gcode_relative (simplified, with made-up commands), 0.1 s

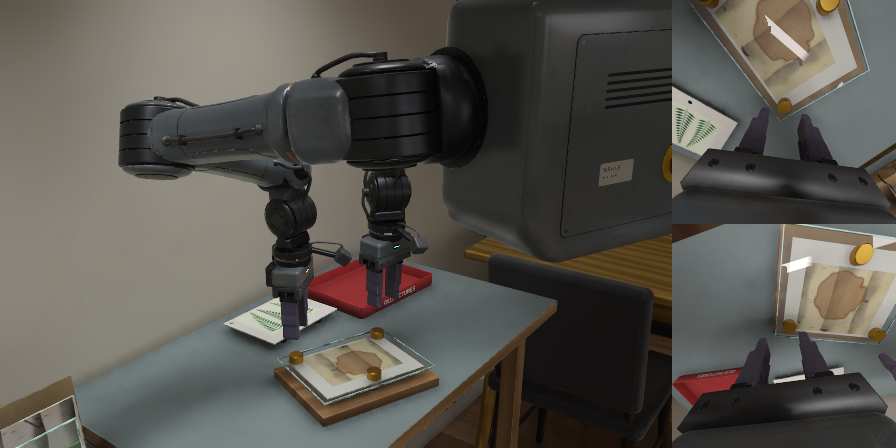R 450 -11 127, 4 2 -100, -33 95 0, 42. L 446 176 113, 0 0 -100, -75 66 0, 42. Base. Camera -587 641 682, 84 -45 -32, -47 -88 -1

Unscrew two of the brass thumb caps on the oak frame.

T1 G91 G1 X1.0 Y3.0 Z-4.8 A-0.3 B1.1 C-3.4 S42.1
